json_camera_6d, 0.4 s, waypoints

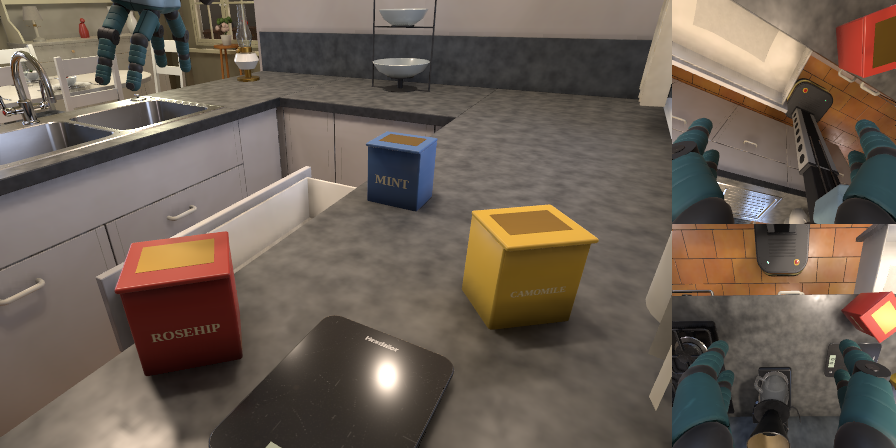R -322 -36 162, 2 89 46, 52 -40 75, 112, tips 19 -66 131, 19 66 131, -19 66 131, -19 -66 131. L -253 -204 587, -17 87 46, -9 46 -89, 112, tips 19 78 123, 19 -78 123, -19 -78 123, -19 79 123. Camera 1283, -2 -89 -46
{"right": {"position": [-0.322, -0.036, 0.162], "rotation": [-0.854, -0.226, 0.469, 0.520, -0.401, 0.754], "gripper": 0.112, "thumb": [0.019, -0.066, 0.131], "index": [0.019, 0.066, 0.131], "middle": [-0.019, 0.066, 0.131], "ring": [-0.019, -0.066, 0.131]}, "left": {"position": [-0.253, -0.204, 0.587], "rotation": [0.981, 0.192, 0.000, -0.089, 0.455, -0.886], "gripper": 0.112, "thumb": [0.019, 0.078, 0.123], "index": [0.019, -0.078, 0.123], "middle": [-0.019, -0.078, 0.123], "ring": [-0.019, 0.079, 0.123]}}

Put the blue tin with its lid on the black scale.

{"right": {"position": [-0.322, -0.036, 0.162], "rotation": [-0.854, -0.226, 0.469, 0.520, -0.401, 0.754], "gripper": 0.112, "thumb": [0.019, -0.066, 0.131], "index": [0.019, 0.066, 0.131], "middle": [-0.019, 0.066, 0.131], "ring": [-0.019, -0.066, 0.131]}, "left": {"position": [-0.234, -0.201, 0.628], "rotation": [0.796, 0.146, 0.587, 0.498, 0.393, -0.773], "gripper": 0.112, "thumb": [0.019, 0.082, 0.120], "index": [0.019, -0.082, 0.120], "middle": [-0.019, -0.082, 0.120], "ring": [-0.019, 0.083, 0.120]}}
